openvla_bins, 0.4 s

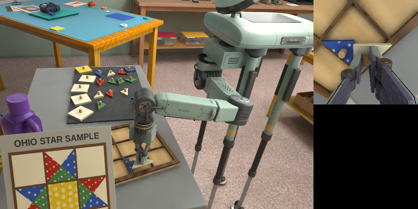R -58 197 946, -7 85 53, 94 24 -25, 10. Base. Camera 750, 7 -84 -53

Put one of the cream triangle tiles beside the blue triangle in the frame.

127 142 137 128 128 128 1 128 128 128
